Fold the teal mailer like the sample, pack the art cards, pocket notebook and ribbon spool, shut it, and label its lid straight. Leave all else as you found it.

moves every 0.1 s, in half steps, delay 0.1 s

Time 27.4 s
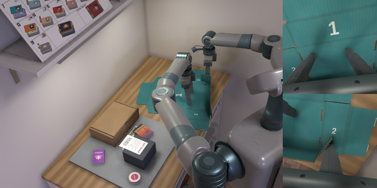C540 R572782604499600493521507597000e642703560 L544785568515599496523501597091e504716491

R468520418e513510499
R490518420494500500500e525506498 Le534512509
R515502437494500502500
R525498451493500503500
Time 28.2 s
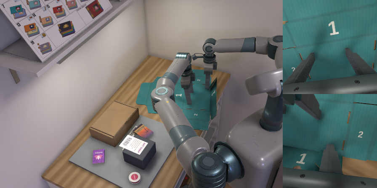C540 R571784586497599487521513597000e649704559 L544785568515599496523501597091e504715491

R501500497
hold
hold
hold
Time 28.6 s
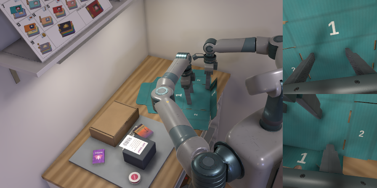C540 R571784586497599487521514597000e650704559 L544785568515599495523501597091e504715491

L509502490
L510478487
L511444469
R497494497 L511412448494502500460
R478478494507498497500 L517400421498500501460
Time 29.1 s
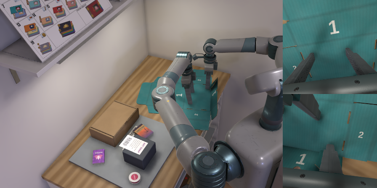C540 R571785586497599486521514597000e650704559 L546783567516598493524504597092e504714492

R450464490516496496500 L528410406502500504460
R420462490520496490500 L544428397504498505460
R400470490521498483540e377470502 L557442398507498506460e454468483
R394484479518498475540e349478496 L577458405508496508488
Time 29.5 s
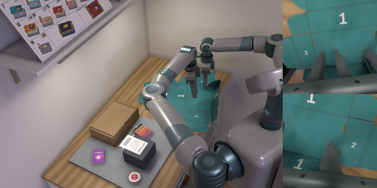C540 R565781586499600492520508598000e644702560 L550769554514599493524503597012e493708488

R398496469513498473540e341484488 L592470414508496508500
R423508465509498475540 L608478427508496510500
R449522467507498480540 L613490438508498510500
R475534476504500488524 L605516445508498510500
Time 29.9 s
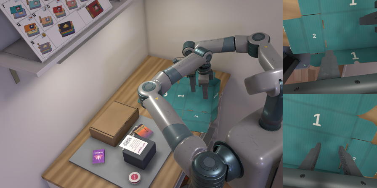C540 R549780582513599500519498598068e622698559 L563763541509600499521499598000e492703487

R491542484502500495500 L585550454510498509500
R498542490 L551584466509496507500
R501538491 L513604475509496507500
R501532493 L464588472
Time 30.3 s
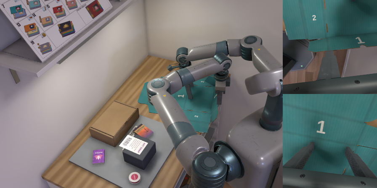C540 R546785579518598501518495598092e615701558 L577769533504600504520496598000e500704490

L413572467
L379562481e405530460
L387540500
L415518525
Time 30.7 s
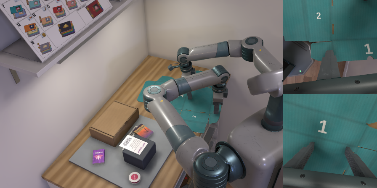C540 R546785579516599499519497598091e615702558 L569781529502600507519493598000e492711487

L431512548501500502500
R505528496 L451510568503500501500
L467508577504500500500
L493504577506500500500
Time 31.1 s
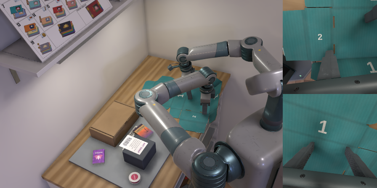C540 R546785579516599498518499598091e615702558 L557783535502600507519493598000e485712484

L510502572506500500500
L527500560506500500500
L536500550508500499500e549496523
L538500534508500499500e540496518
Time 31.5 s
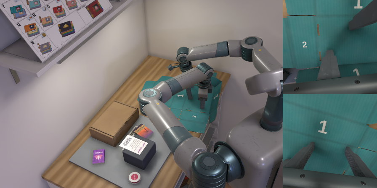C540 R546785579516599498519499598091e616702558 L558784547502600509519490598000e491713486

L533498523508500499500e529500512
L524498511e518500508
Le510504504
hold
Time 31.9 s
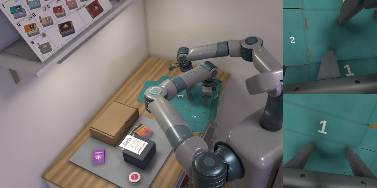C540 R546785579516599499519498598091e616702558 L564784551502599513519487597000e496712489

hold
hold
L505456491498502501500
L514414481498506501500
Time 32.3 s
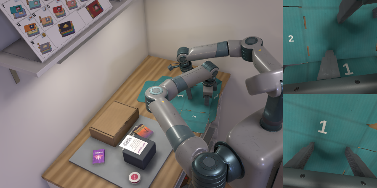C540 R546785579516599499519498598091e616702558 L564784552503599514519486597000e497713489

L531392459496508502500
L544400434496508500500e505438502
L557426409494508500500
L565452392494508500500
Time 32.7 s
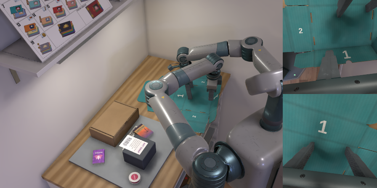C540 R546785579516599499519498598091e616702558 L569769545503599512523488597000e497705489

L564490384494508502500
L558526385494508502500
L536568409494508500500
L507596439494508500500
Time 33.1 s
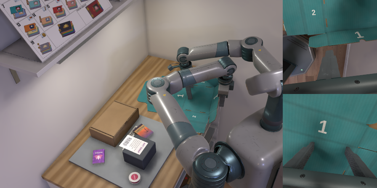C540 R546785579516599499519498598091e616702558 L579767527502600510527490596000e499701490

L467586464e466552486
L434556482e440532475
L413528495e426512468
L405516505
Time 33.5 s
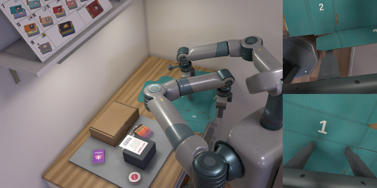C540 R546785579516599499519498598091e615702558 L575780522502600507530492595000e495709488

L403514517
L411516524
L422514541
L436514559
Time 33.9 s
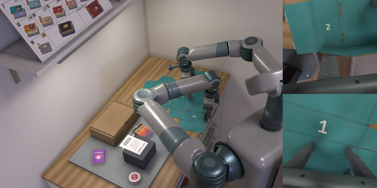C540 R546785579516599499519498598091e616702558 L561781524503600507530492595000e484710483

L453516574500500500500
L473518581502500499500
L496518580504500500500
L514514574506498500500
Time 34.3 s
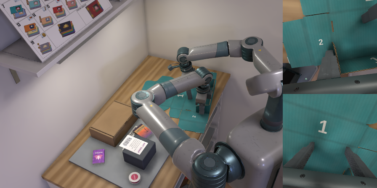C540 R546785579516599499519498598091e616702558 L554783535503600508531492595000e482711482

L536502561
L545498544506500498500e549498525
L545498529507500497500
L538498519507500497500
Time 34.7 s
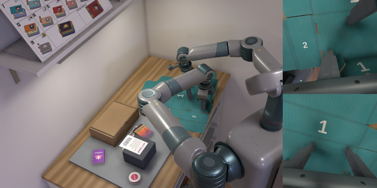C540 R546785579516599498519498598091e616702558 L559784544503599510530490595000e489713486

L524498510
L513498505504500498500
hold
L502500499
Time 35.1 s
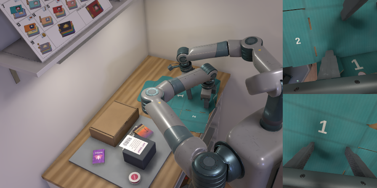C540 R546785579516599499519498598091e616702558 L563784546504599513530487594000e492712487

hold
hold
hold
hold
L499498498
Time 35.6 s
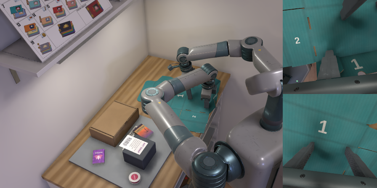C540 R546785579516599499519498598091e616702558 L563784546504599513530486594000e492713487

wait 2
L486458497498500501500
L474418494494500502500
L456390484493500503500
R505528496507500497500 L446392469493500503500
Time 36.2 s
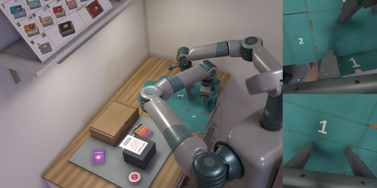C540 R546785579516599498519499598091e616702558 L561777546504599512530488595000e491710487

R505530496509500507500 L436418440490500502500e439448467
R503532497510500518500 L430452415490500502500e423464456
R503532497510500528500 L430488395490500502500
R501534497509500533500 L434514384491500504500
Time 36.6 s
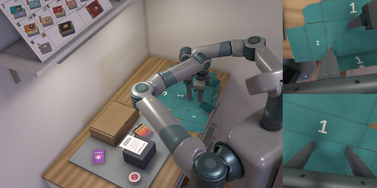C540 R546786579509600500519499598091e619702559 L551765536502600508530492595000e483701483

R501532497510500535500 L438532378491500504500
R499532498508500536500e584524504 L442542377490502502500
R499532498508500536500 L444548376490502502500
R497534497507500536500 L448556381490500502500
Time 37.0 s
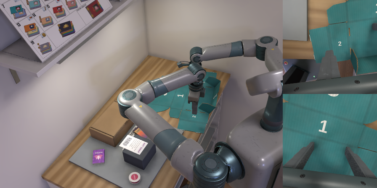C540 R546786579489599503519500598091e634704560 L542769518501600504531496595000e470702474

R497534497505500526500 L456574399
R497536497 L468592424
L481586456
L491566480
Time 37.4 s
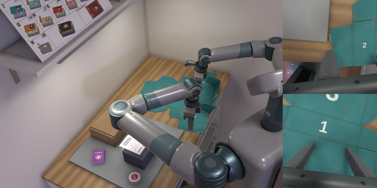C540 R546785579475597505519500598091e644706560 L536780502500600501531499595000e460709465

L498538501
L504518514
L506504524
L508498529
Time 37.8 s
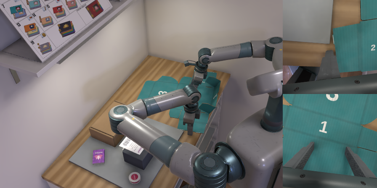C540 R546785579475597505519500598091e645706560 L535786502500600500531500595000e459714464

L506486526
L504470520
R498502501500500500500 L497502499500500500500
hold
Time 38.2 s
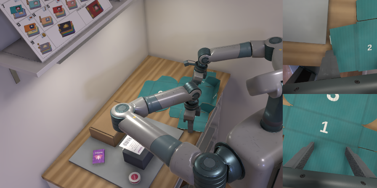C540 R546785579475597505519500598092e644706560 L536784504500600498531502595000e461713466

hold
hold
hold
R501512497 L500504496502500499500
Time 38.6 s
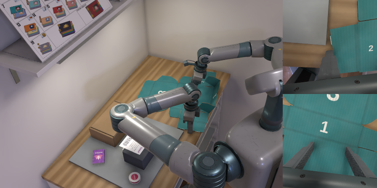C540 R546785579476597505519500598092e644706560 L535786504500600499531501595000e461714466

R501520497 L500506496
R500522496 L500506496502500499500
L502506499
L506504508
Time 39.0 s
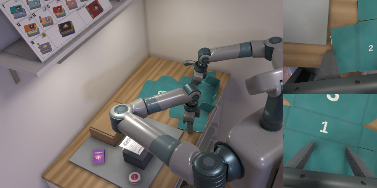C540 R546785579475597505519500598092e645706560 L536786504500600500531500595000e460714465

L510500518
L509488520
L509472520
L507452523
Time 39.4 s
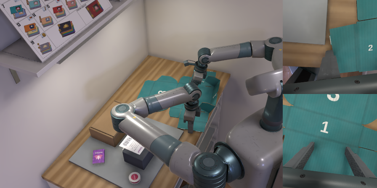C540 R545785579475597505519500598092e645706560 L536786505500600499531501595000e462714466

L509442531
L513438540
L516440554
L522446569
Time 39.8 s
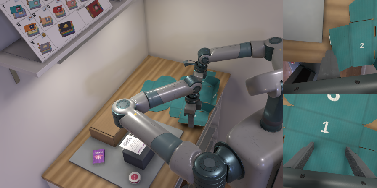C540 R546785579475597505519500598092e645706560 L537777508500600498530502595000e463709468

L525460581
L527484586
R503522497 L526500582
L518506560
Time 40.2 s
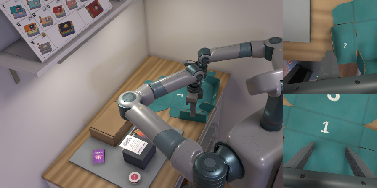C540 R546785579475597505519500598092e645706560 L541771521500600499531501595000e470705474

hold
L504502514
hold
hold
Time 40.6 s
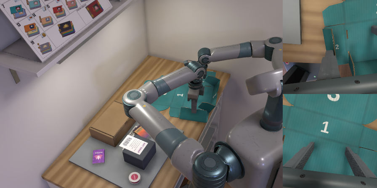C540 R546785579475597505519500598092e645706560 L543772526500600499531501595000e474706477

hold
Re496514500 L468484492e474484480
R503524497 L435470484
R503526497 L405474486
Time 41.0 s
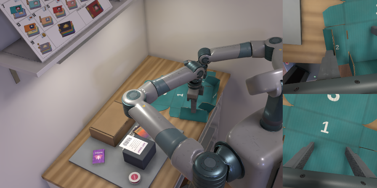C540 R546785579475597505519500598092e645706560 L541771526500600500531500595000e474705477

R503530497 L393494493500498500500
L394524505
L403550517
R503530497 L425578518
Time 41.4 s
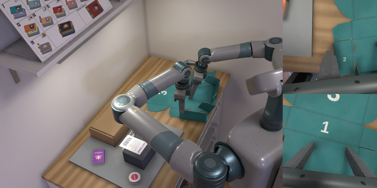C540 R546785579475597505519500598092e645707560 L525771525500600500530500595000e464704469

L450594515
L474586511
L490564506
L500536511
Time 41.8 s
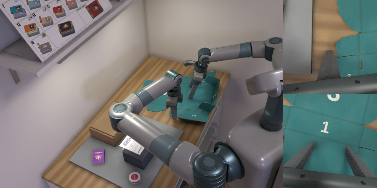C540 R546785579475597505519500598092e645707560 L517784527500600499530500595000e460712465

L505516517
L507504523
L509498527
L507484523e512484512
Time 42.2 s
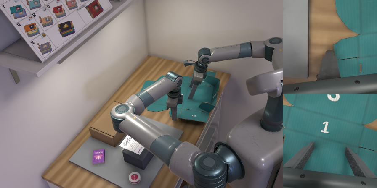C540 R546785579475597505519500598092e645707560 L518786530500600499530501595000e461714466

L505466517
L507448523
L511436532506500498500
R500530496 L514438544510500498500
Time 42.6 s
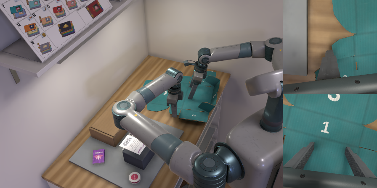C540 R546785579475597505519500598091e645707560 L518782531500600498530502595000e463711468

L519442555516500496500
L523456571519500494500
L528472582523500493500
L530498592523500493500
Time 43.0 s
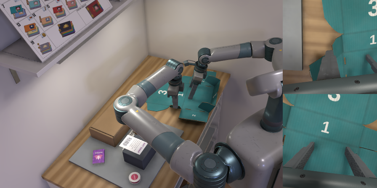C540 R546785579475597505519500598091e645707560 L521772539501600505530495595000e465706470

L529518590523500493500
L524536579
L521552565e536532524
L514562548
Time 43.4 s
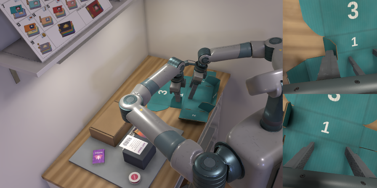C540 R546785579475597505519500598091e645707560 L525775553505599515530484594000e470709475

L510562535
L506548519
L502528510
hold
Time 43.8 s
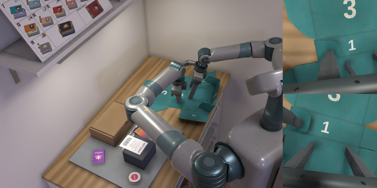C540 R546785579475597505519500598091e645707560 L527784559505599516530483594000e475714478

hold
hold
R500526496 L499470507
R500524494 L500438511
R499524487 L497406508
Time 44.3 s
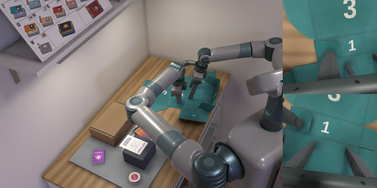C540 R546785579475597505519500598091e645707560 L527784559505599516530483594000e476715478

R494524476 L494396496e493440499
R489524457 L490418480e482452488
R482524436 L486448467e473470481
R478524422 L485476459e468488476
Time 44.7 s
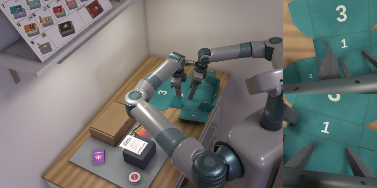C540 R545785578475597505519500598091e645706560 L527769560505599517530483594000e475706478

R478520421 L483490455e465496473
R483502438 L483496455
R492478466499500498500 L485496459
R511456511498502494500 L489496470
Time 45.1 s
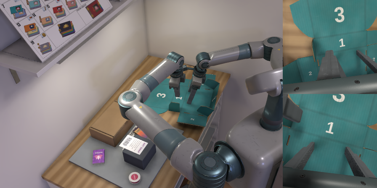C540 R542785568475597505519500598092e643706560 L524766553505598517529483594000e470704474

R525434555498506490460e497458499 L500500480
R532428586496508486460 L530514483494500502500
R528434603496508484460 L558532484490500506500
R517446612495508483460 L577550481484500509500
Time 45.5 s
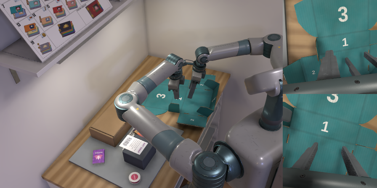C540 R545778573480598504522500598055e642701560 L524767549505599516529483594000e467704472

R506458619495508483460 L582562479482500510540
R496480621497508482484 L577572476480502510540e577530548
R490500621498508484500 L567576474482502510540e572530543
R488518611498508484500 L547566478488500507512e551528529
